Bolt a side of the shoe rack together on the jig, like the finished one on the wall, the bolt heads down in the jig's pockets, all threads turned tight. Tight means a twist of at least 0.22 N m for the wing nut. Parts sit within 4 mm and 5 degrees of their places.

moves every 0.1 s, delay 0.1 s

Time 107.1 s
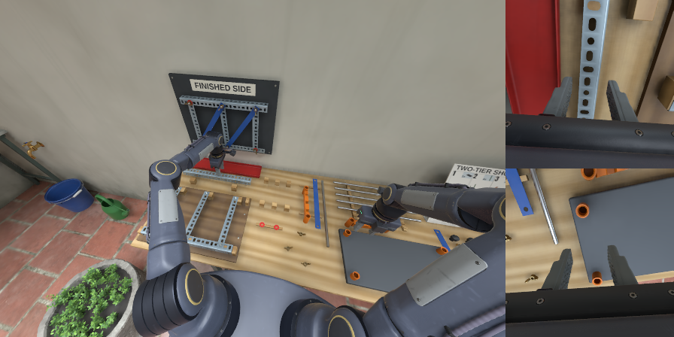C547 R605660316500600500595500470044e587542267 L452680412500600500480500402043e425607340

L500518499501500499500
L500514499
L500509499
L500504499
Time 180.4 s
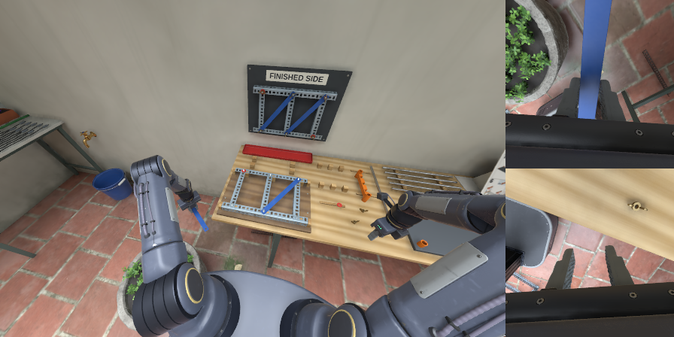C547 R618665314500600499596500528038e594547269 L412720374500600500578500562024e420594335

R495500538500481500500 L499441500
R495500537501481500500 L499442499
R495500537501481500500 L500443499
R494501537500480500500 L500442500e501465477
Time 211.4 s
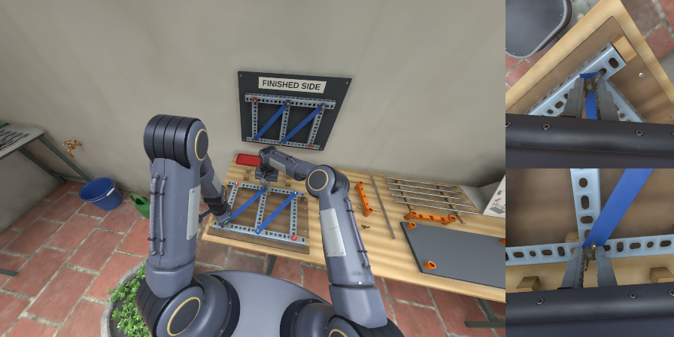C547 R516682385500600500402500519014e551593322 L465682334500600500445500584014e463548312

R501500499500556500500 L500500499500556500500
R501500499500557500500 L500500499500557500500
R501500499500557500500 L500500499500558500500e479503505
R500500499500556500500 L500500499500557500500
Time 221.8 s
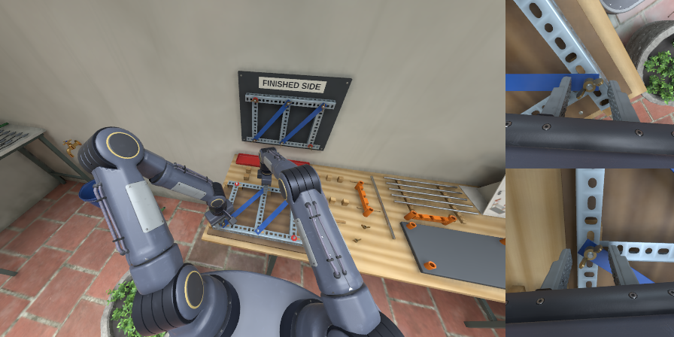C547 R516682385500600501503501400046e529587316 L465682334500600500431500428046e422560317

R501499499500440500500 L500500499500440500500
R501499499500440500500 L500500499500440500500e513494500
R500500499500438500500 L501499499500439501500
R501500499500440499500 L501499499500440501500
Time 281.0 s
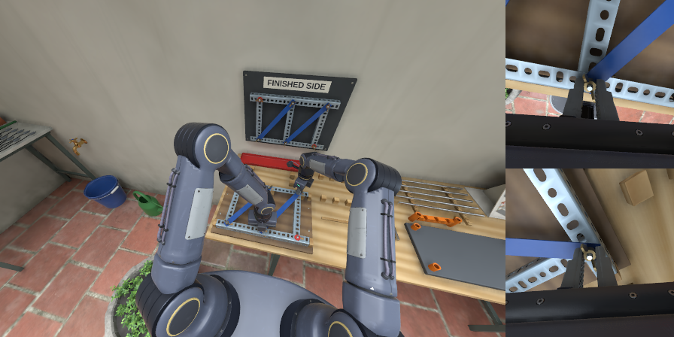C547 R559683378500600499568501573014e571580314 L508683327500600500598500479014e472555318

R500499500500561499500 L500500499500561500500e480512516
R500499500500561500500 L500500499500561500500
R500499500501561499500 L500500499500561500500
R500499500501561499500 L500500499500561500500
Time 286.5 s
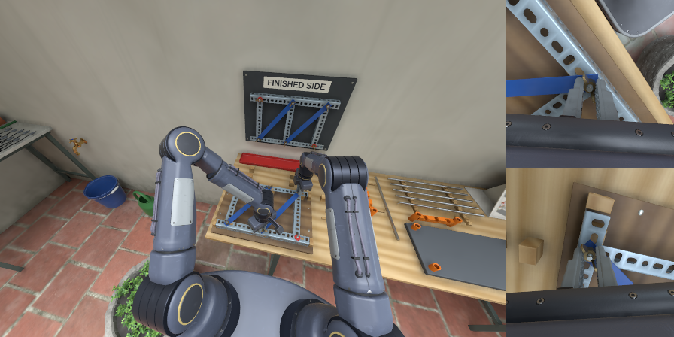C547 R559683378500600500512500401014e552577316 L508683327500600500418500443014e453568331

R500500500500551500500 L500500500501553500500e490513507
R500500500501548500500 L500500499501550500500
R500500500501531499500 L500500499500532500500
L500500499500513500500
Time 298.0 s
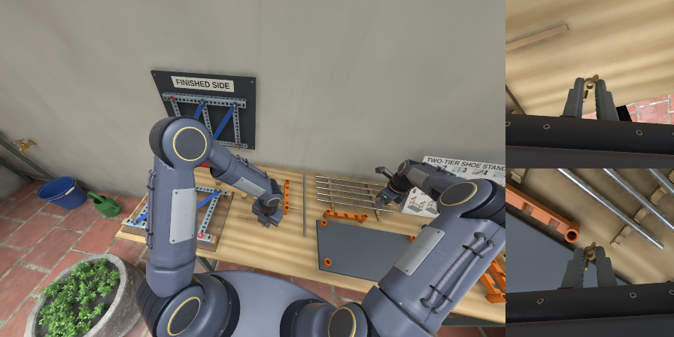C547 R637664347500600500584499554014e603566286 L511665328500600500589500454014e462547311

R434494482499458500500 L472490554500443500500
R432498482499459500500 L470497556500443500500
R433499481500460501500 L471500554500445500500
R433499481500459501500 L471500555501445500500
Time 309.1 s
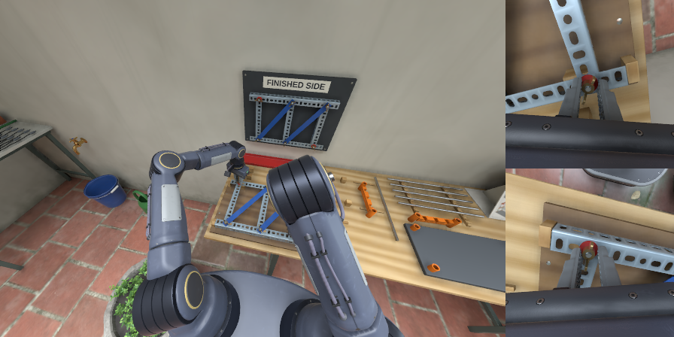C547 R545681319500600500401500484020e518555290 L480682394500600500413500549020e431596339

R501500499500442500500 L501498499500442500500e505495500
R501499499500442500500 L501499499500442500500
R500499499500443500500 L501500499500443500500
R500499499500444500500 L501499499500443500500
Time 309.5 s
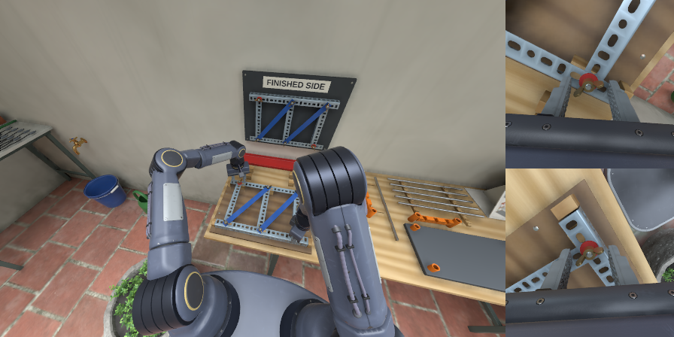C547 R545681319500600500445500417046e529551291 L480682394500600500405500470046e433593339

R501500499500443500500 L500499499500442500500
R501500499500442500500 L500498499500442500500e507494500
R500500499500444500500 L500499499500444500500
R500499499500444500500 L500499499500444500500
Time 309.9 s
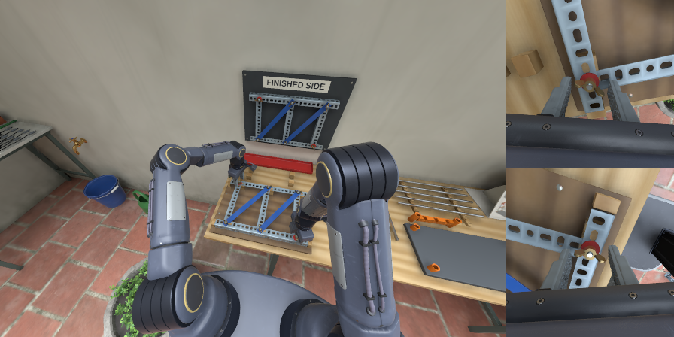C547 R545681319500600500526500403046e539549292 L480682394500600500459500409046e436589339

R500499499500442500500 L501499499500442500500
R501499499500443500500 L500499499500442500500e509494500
R501500499500444500500 L500499499500443500500
R500500499500444500500 L500499499500443500500
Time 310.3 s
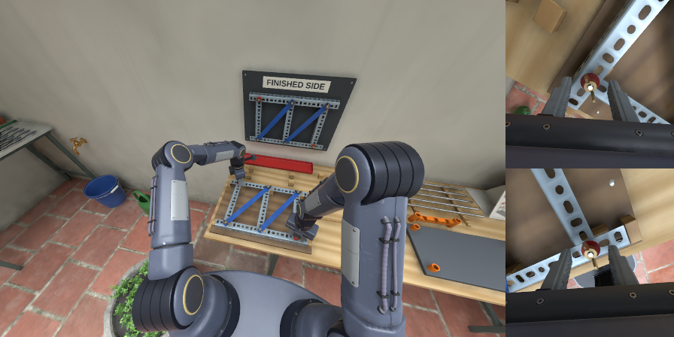C547 R545681319500600500589500455046e547549293 L480682395500600500541500409046e439585338

R500500499500444500500 L501499499500443500500
R500499499500443500500 L500499499500442500500
R501499499500443500500 L500499499500443500500e510496499
R500499499500443500500 L500499498500443500500
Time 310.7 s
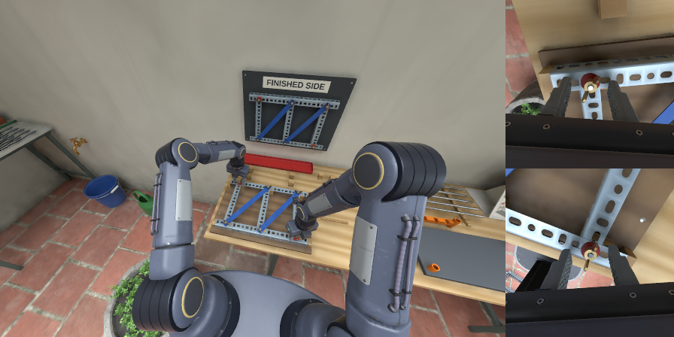C547 R545681319500600500593500537046e556549294 L480682395500600501595500470046e444582338

R500500499501443500500 L500499499500442500500
R500500499501443500500 L501499499500443499500
R500500499500443500500 L500499499500443499500
R500499499500443499500 L499499499500442500500
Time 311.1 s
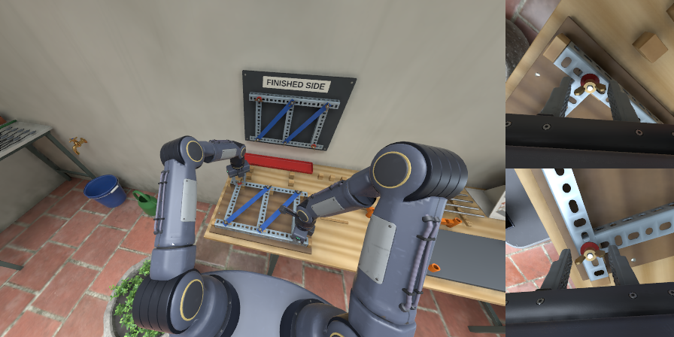C547 R545681319500600500534500594046e565551294 L480682395500600500586500551046e449579337

R500499499500443500460 L500499499500442500460e513497499
R500500499500443500460 L501499499500443500460
R501500499500444500460 L500500498500443500460
R500500499500459500500 L500499499500459500460
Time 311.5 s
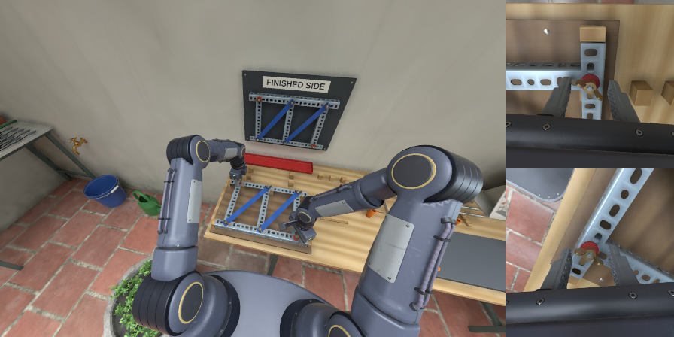C547 R545681319500600500463500593046e574554294 L480682395500600500529500596046e455577336

R500499499500482500464 L500499499500482500500
hold
R499499499501500500500
hold
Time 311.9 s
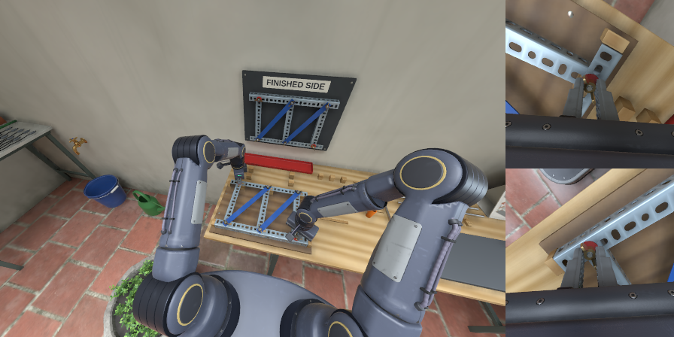C547 R545681319500600500424500565014e578556295 L480682394500600500482500598014e458576335

hold
R500499499500524500500 L500499499500524500500
R500499499500547501500 L500499499500547500500
R499499499500557500500e478492501 L500499499500557499500
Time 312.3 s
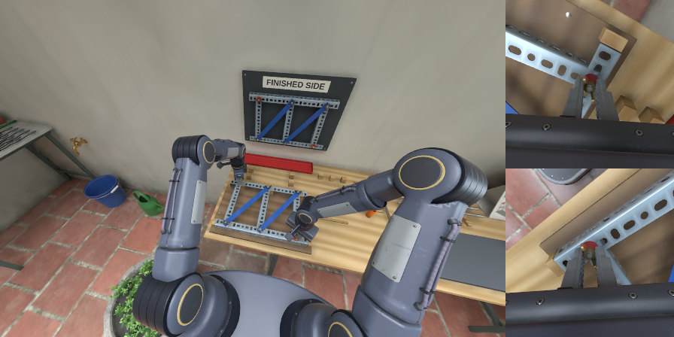C547 R545681319500600500433500574014e576555294 L480682394500600500495500600014e457576335

R499499499500557500500 L500499499500556499500e482507504
R499499499500557500500 L500499499500557500500
R499499499500557501500 L500499499500557500500
R499499499500558501500 L500499498500558500500
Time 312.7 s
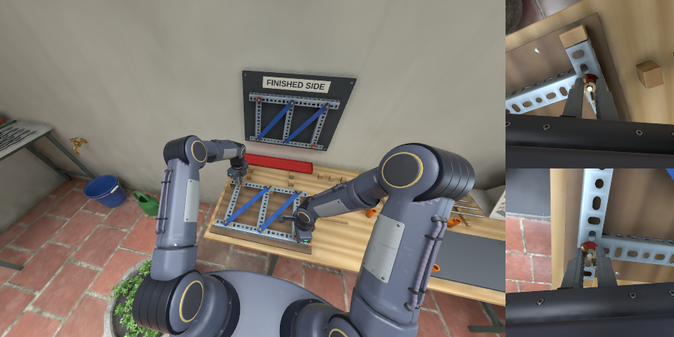C547 R545682319500600500510500599014e567552294 L480682394500600500570500571014e451578336

R499499499500557500500 L500499498500557500500
R499499499500556500500 L500499498500557500500e486510503
R499499499500557500500 L500499498500558500500
R499499499500558501500 L499499498500558500500
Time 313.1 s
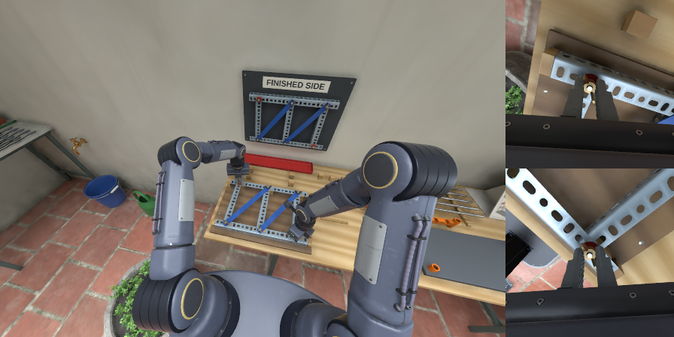C547 R545682319500600500581499558014e558549294 L480682394500600501600500494014e445581337

R499499499500557501500 L499499498500557500500
R500499499500557501500 L499499499499557501500
R500499499500556500500 L499499499500557501500
R499499499500556500500 L499499499500557500500e488512502
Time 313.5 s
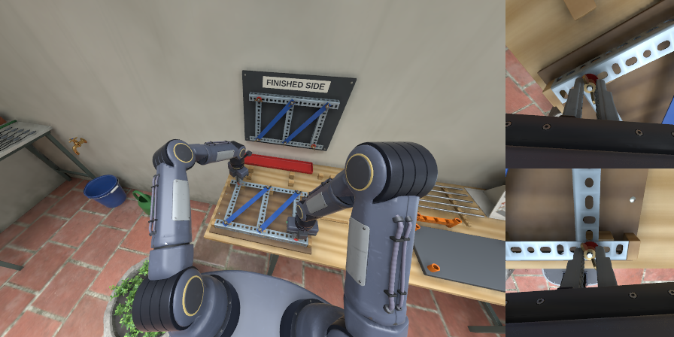C547 R545681319500600500597500477014e550549293 L480682394500600500561500421014e441584338

R499499499500556500500 L499499499500557500500
R499499499500557501500 L499499499500557501500
R500499499501558501500 L499499499501558501500
R500499499500558500500 L499499499501558500500
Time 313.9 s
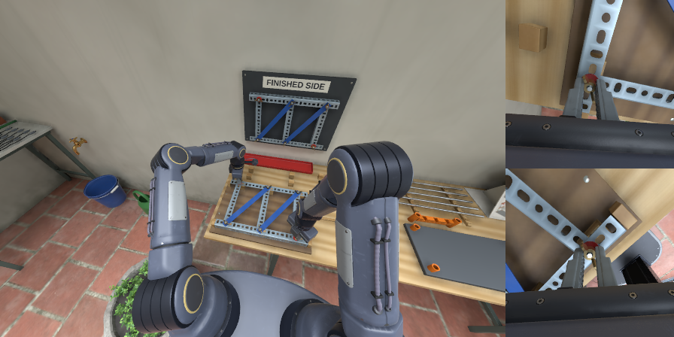C547 R545682319500600500548500412014e542549293 L480682394500600500482500402014e437588339

R500499499500558500500 L499499499500558500500
R499499499500557500500 L499499499500557500500e493512502
R499500499500557500500 L499499499501557500500
R499500499500556500500 L499499500501557500500
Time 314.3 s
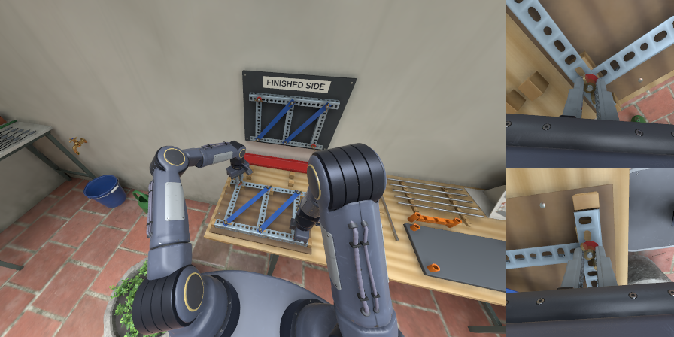C547 R545682319500600500465500406014e532550292 L480682394500600500414500448014e433592339

R500500499500557500500 L499499500500558501500
R500500499500558500500 L499499500500558501500e497511502
R500500499500554500510 L500499500501554500510
R499499499501534500506 L500499500501535500506
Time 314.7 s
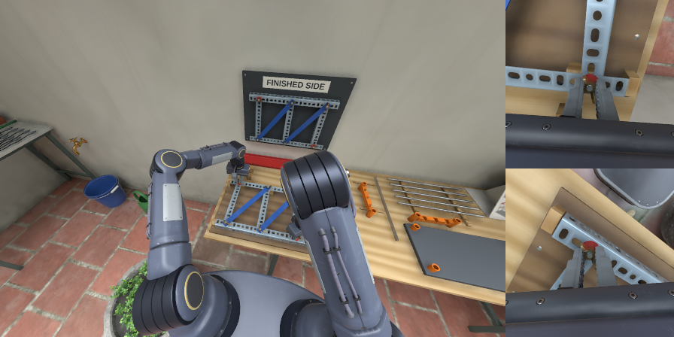C547 R545682319500600500407500463014e521554291 L480682394500600500404500529014e431595340

hold
hold
L500499499
hold
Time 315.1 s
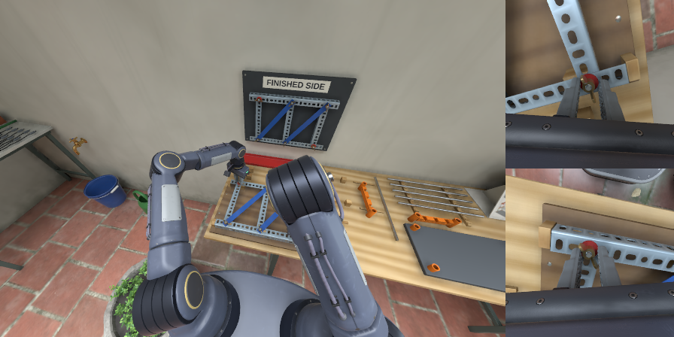C547 R545682319500600501400500493020e517555290 L480682395500600500418500557024e431596340

R501500499500496500526 L501499498500496500526
R501500499500475500500 L501499499500475500500
R501500499500452500500 L501499499500453500500
R502499499500442500500 L501499499500442500500e504496500
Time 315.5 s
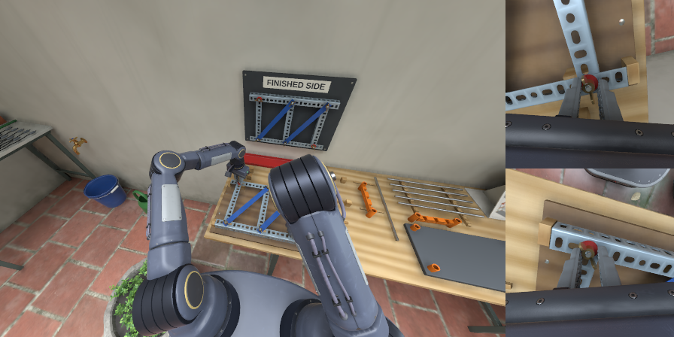C547 R545682319500600501401500486020e519555290 L480682394500600500414500551020e431596339

R501499499500441500500 L501499499500440500500
R500499499500440500500 L500499499500439500500
R500500499500438500500 L500498499500438500500
R501500499500440500500 L501499499500440500500
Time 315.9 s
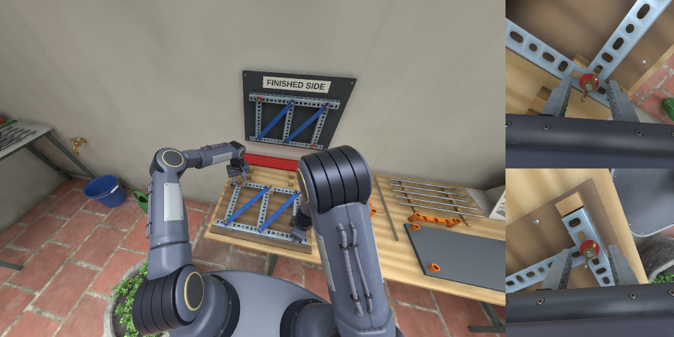C547 R545682319500600500455500411046e531551292 L480682395500600500409500459046e433592339

R501499499500441500500 L501499499500440500500e507494500
R500499499500440500500 L500499499500439500500
R500499499500440500500 L500499498500439500500
R500500499500439500500 L501499499500439500500
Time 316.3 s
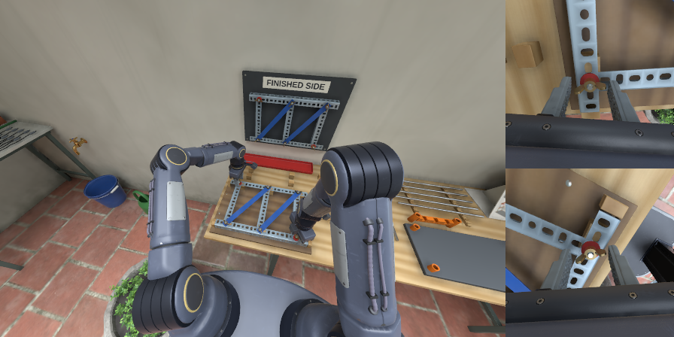C547 R545682319500600500541500409046e541549293 L480682395500600500475500403046e436589339

R501500499500440500500 L501499499500440500500e509494499
R501500499500439500500 L500499499500439500500
R500499499500440500500 L500499498500439500500
R500499499501439500500 L500498499500439500500
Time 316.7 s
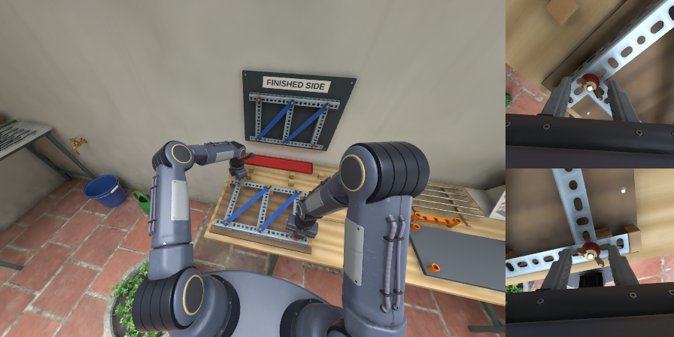C547 R545682319500600500597500476046e550549293 L480682394500600500560500420046e440585338

R501499499501440500500 L500499499500440500500
R500499498500441500500 L500499500500440500500e510496500
R500500498500440499500 L501499499500439500500
R500500499500439499500 L500499499500439500500
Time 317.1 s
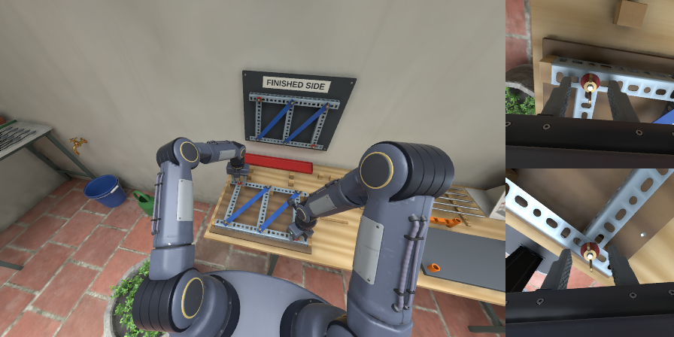C547 R545682319500600500580500561046e559550294 L480682395500600500600500497046e445581338

R500500499500439500500 L500499499500439500500
R501499500500440500500 L500499499500439499500
R501499499500441500500 L500499499500440500500
R500499499500440500500 L500499499500439500500
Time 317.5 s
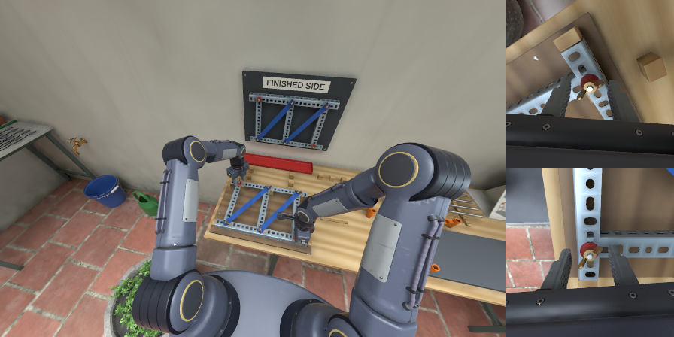C547 R545682319500600500502500600046e569552295 L480682395500600500565500576046e451578337

R500500499500439500500 L500499499500438500500e514497498
R500500499501438500500 L500500498500438500500
R499500499501439500460 L500500498500439500460
R500499499500439500460 L500499499500440500460
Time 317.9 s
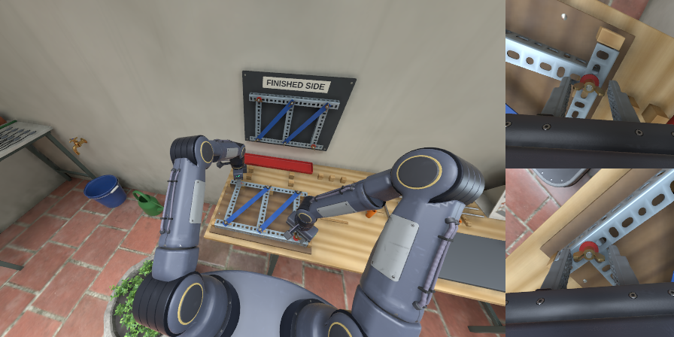C547 R545682319500600500423500564046e578556295 L480682394500600500480500598046e457576335

R500499499500444500460 L500499499500444500460
R500500499500465500500 L500499499500465500460
R500500499500486500460 L500499499500486500471
hold
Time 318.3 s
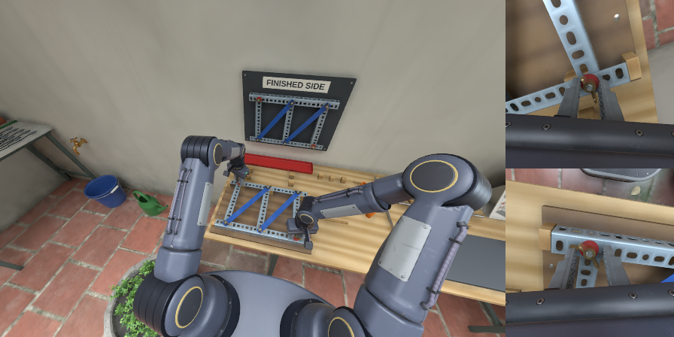C547 R545682319500600500400500494026e585560295 L480682394500600500419500558015e464575334

hold
hold
hold
R499500499500525500500 L500499499501525500500e490502502
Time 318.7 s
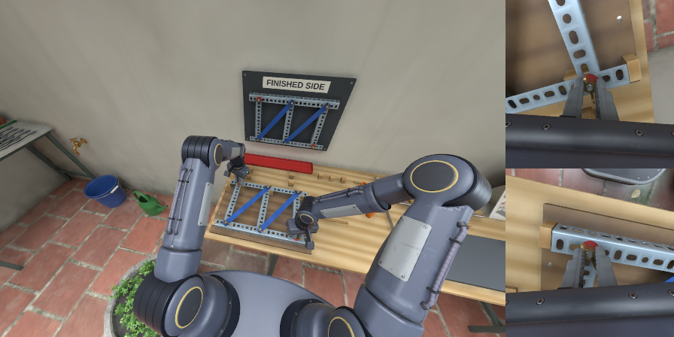C547 R545682319500600500400500493014e585560295 L480682394500600500418500557014e464575334

R499500499500550500500 L500499499501550500500
R499500499500561500500 L499499499500561500500
R499499499500561500500e478489500 L500499499500561500500
R499499499500561500500 L500499499500560500500
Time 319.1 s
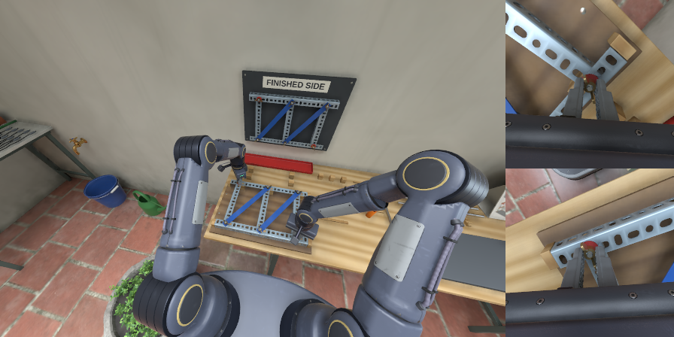C547 R545682319500600500418500558014e580557295 L480682394500600500473500596014e459576335

R499499499500561500500 L500499499500560500500
R499500499500561500500 L500499499500562500500
R499500499500560500500 L500499499500561500500e482509504
R499499499501562500500 L500499499500562500500
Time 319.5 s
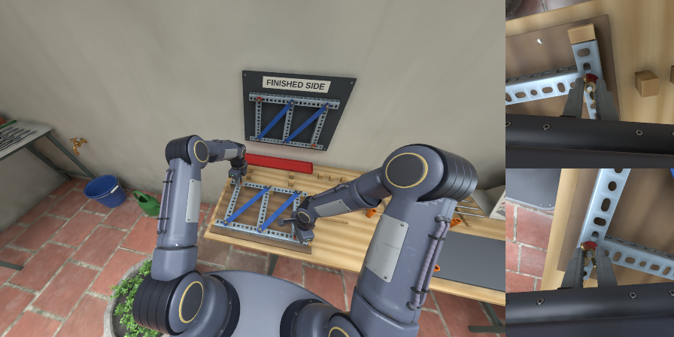C547 R545682319500600500495500600014e571553295 L480682395500600501559500581014e453577336

R499499499501560500500 L499499499499560500500
R499499499500561501500 L499499499500561500500
R499499500500561501500 L499499499500561500500
R499500500500561500500 L499499499500561500500
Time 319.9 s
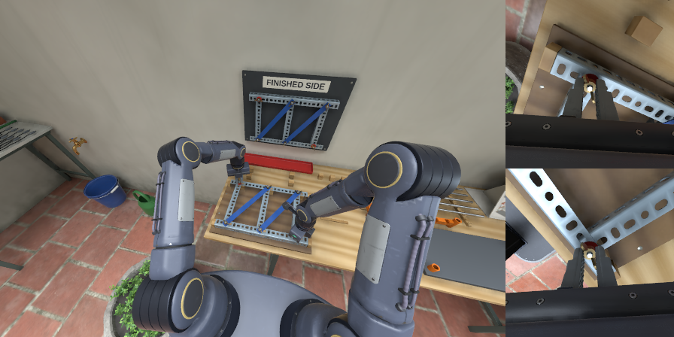C547 R545682319500600500574500567014e561550294 L480682394501600501600499506014e446581337

R499500500500562500500 L500499499500562501500
R499500500501561500500 L499499499500561501500e489511503
R499500500501561500500 L499499499500562500500
R499499500501560500500 L499499499500561500500
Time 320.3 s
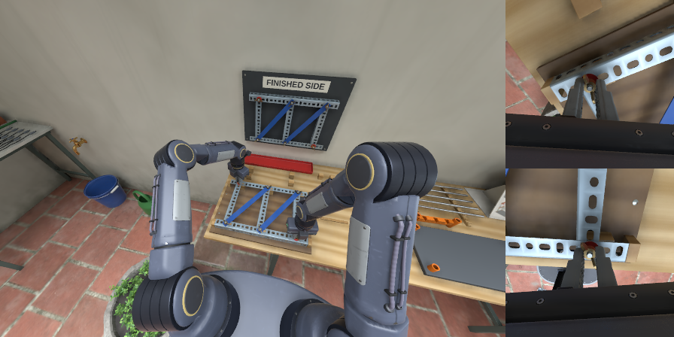C547 R545682319500600500600500494014e551549294 L480682395500600500574500433014e441584338

R500500500501560501500 L499499499501561500500
R500500500501561501500 L499499499501561500500
R500500500500561500500 L499499499500561501500e491512502
R500500500500561500500 L499499499500561501500
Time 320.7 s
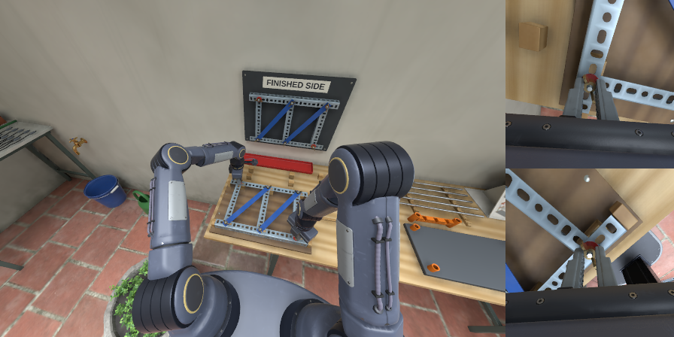C547 R545682319500600500549500413014e543549293 L480682394501600500483500401014e437588339

R500500499501561500500 L499499499500561500500
R500500499501560500500 L499499499501560500500
R500500499500561500500 L499499499501562500500
R500500499500561500500 L499499499500562501500e494512501
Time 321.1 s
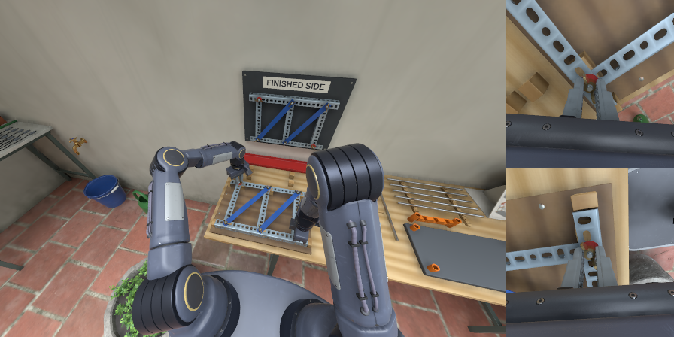C547 R545682319500600500462500408014e533550292 L480683394501600500413501451014e433592339

R500500499500561500500 L499499499500561501500
R500500499500560500500 L500499499500560500500
R500500499500557500510 L500499499500558500510
R499499499500536500506 L500499499501537500506
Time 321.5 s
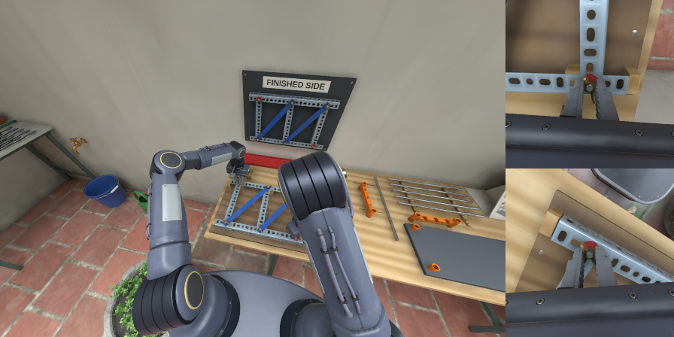C547 R545682319500600500404500471014e522554291 L480682394500600500407500537014e431596339

R499499499500514500500 L500499499501514500500
L500499499500502500500
hold
hold
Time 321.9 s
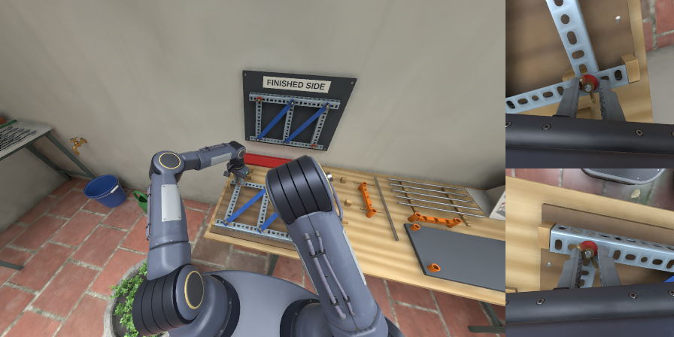C547 R545682319500600500400500493020e517556290 L480682395500600500418500557024e430596339

R501500499501495500526 L501499499500496500526
R501500498500475500500 L501499499500475500500
R501500498500453500500 L501499499500452500500e503497500
R501499499500441500500 L501499499500441500500
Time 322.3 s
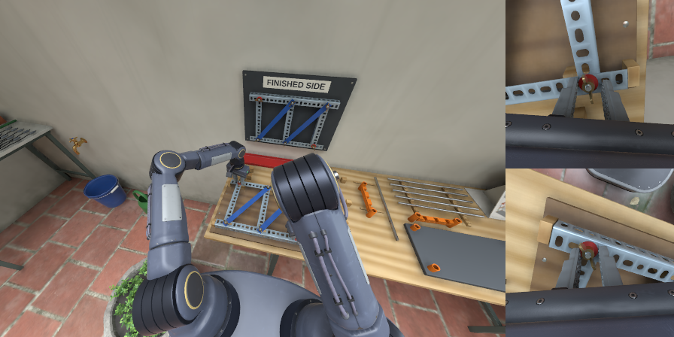C547 R545682319500600500405500469030e519555290 L480682395500600500406500535037e431596339

R501499499500440500500 L500499498500440500500
R500500499500439500500 L500499499500439500500
R500500499500439500500 L501499499500439500500e507494500
R501499499500440500500 L501499499500440500500
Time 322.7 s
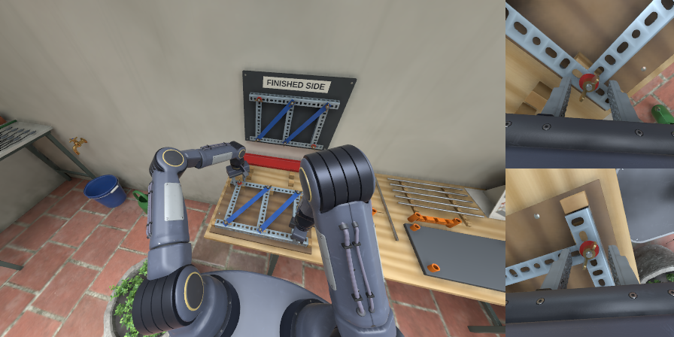C547 R545682319500600500465500406046e531551292 L480683395500600500414501449046e433592339

R501499499500440500500 L500499499500439500500
R500499499500439500500 L500498499500438500500
R500500499500439500500 L500499499500439500500e508494500
R500500499500439500500 L501499499500438500500
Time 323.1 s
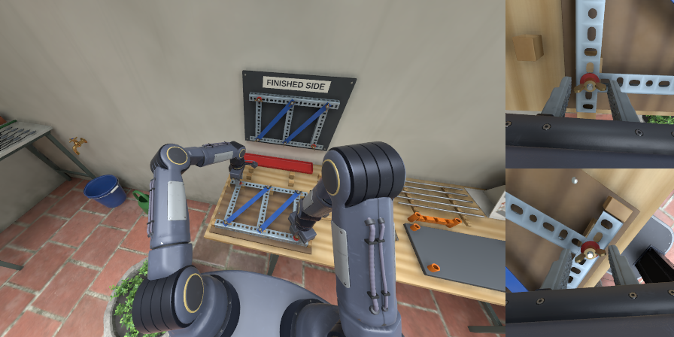C547 R545682319500600500551500414046e540549293 L480682395500600501485501401046e436589339

R501499499500439500500 L500499499500438500500
R501499499500439500500 L500498499500439500500
R500499499500440500500 L500499498500440500500
R500500499500439500500 L501499499500439500500e509495499
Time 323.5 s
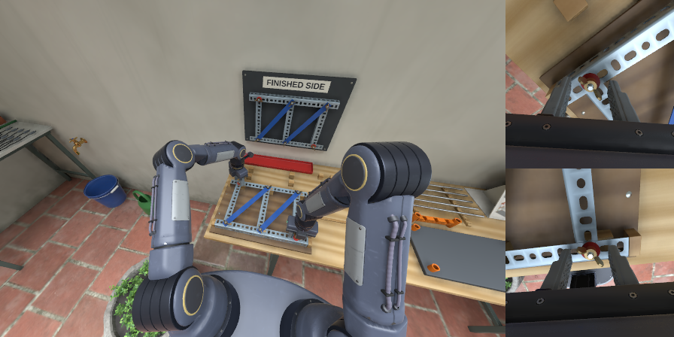C547 R545682319500600500599500488046e549549293 L480682395500600500569500428046e440585338

R501500499500441500500 L500499499500440499500
R500499499500441500500 L499499499500440499500
R500499499500439500500 L500499499500439500500
R501500499500440500500 L501499499500439500500
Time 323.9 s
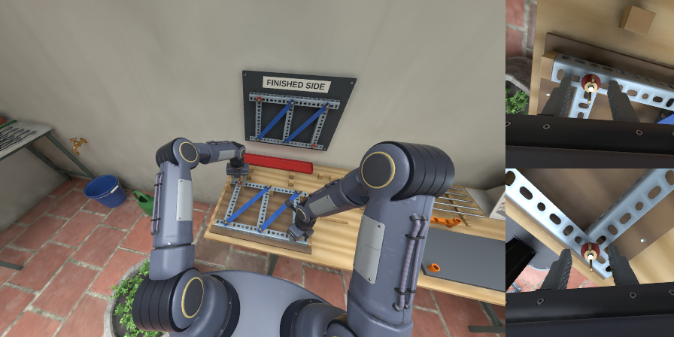C547 R545682319500600500573500569046e559550294 L480682394500600500600500508046e444582338

R501500499500439500500 L501499499500438500500
R500499499501439500500 L500499498500439500500
R500499499501439500500 L500499499500439500500e512497499
R500500499500439500500 L500499499500439499500
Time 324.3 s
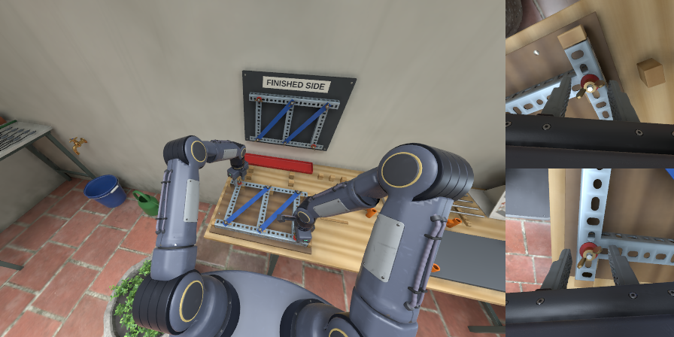C547 R545682319500600500490500599046e569552295 L480682394500600500555500583046e451578337

R500500499500441500500 L500500499500440499500
R500500499500440500500 L500499499500440500500
R500499499500439500460 L500499499500439500460
R500499499501439500460 L500499499500438500460
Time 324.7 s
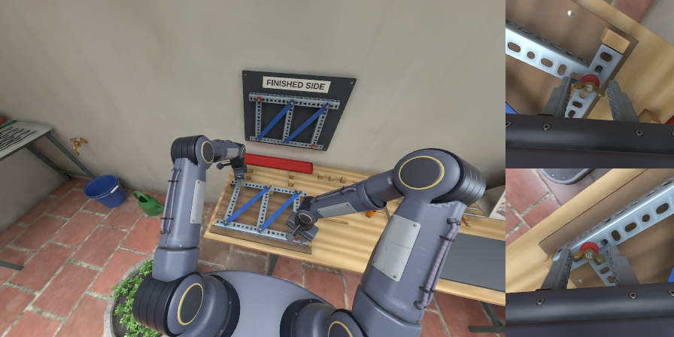C547 R545682319500600500416500555046e578556295 L480682395500600500470500595046e457576336

R500500499501444500460 L500500499500444500460
R499500499500464500460 L500499499500464500500
R499500499500486500471 L499499499500486500466e501501500
hold
